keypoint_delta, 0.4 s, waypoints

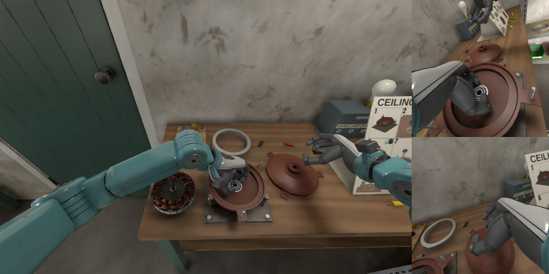R 282 340 309, -62 65 44, 57 0 82, 27, tips 16 18 106, 16 76 108, 6 44 74. L 97 440 247, 22 94 -26, -76 0 -65, 16, tips 18 -24 107, 17 -68 108, 6 -44 65. Base. Head 0 43. Camera 477, 0 68 73, 100 0 0

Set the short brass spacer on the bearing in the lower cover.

R500500500497500496503500504t500500500i500500500m500499500 L485452518492499493508499506t498506500i499492500m500500508 B500500500 E500500
